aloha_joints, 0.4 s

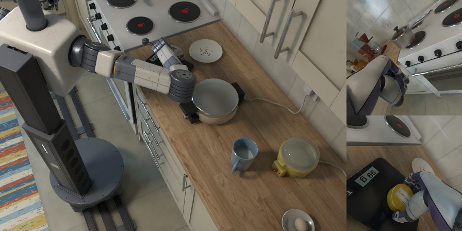R joints 55 88 -79 130 -142 53 -113, 436 -363 45, 0 0 -100, 99 -11 0, 76, tips 15 2 125, 21 93 126, 4 93 126, -13 88 122, -28 89 109. L joints 26 94 -46 130 39 -30 53, 468 333 108, 25 -7 -97, -93 25 -26, 0, tips 21 -44 80, 17 -48 125, 6 -43 74, -10 -40 66, -22 -38 60. Torso joints 763. Base. Camera -638 -867 1291, 52 24 -82, 43 -90 1
[0.459, 1.639, -0.806, 2.275, 0.677, -0.522, 0.919, 0.00, 0.021, -0.044, 0.080, 0.017, -0.048, 0.125, 0.006, -0.043, 0.074, -0.010, -0.040, 0.066, -0.022, -0.038, 0.060, 0.963, 1.535, -1.373, 2.264, -2.479, 0.929, -1.964, 0.79, 0.015, 0.002, 0.125, 0.021, 0.093, 0.126, 0.004, 0.093, 0.126, -0.013, 0.088, 0.122, -0.028, 0.089, 0.109, 0.763, 0.000, 0.000, 0.000]

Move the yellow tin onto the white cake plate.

[0.460, 1.639, -0.806, 2.275, 0.677, -0.522, 0.919, 0.00, 0.021, -0.044, 0.080, 0.017, -0.048, 0.125, 0.006, -0.043, 0.075, -0.010, -0.040, 0.067, -0.022, -0.038, 0.060, 1.015, 1.569, -1.309, 2.301, -2.355, 0.985, -2.036, 1.00, 0.015, -0.012, 0.124, 0.022, 0.105, 0.125, 0.004, 0.105, 0.126, -0.012, 0.105, 0.122, -0.028, 0.104, 0.102, 0.764, 0.000, 0.000, 0.000]
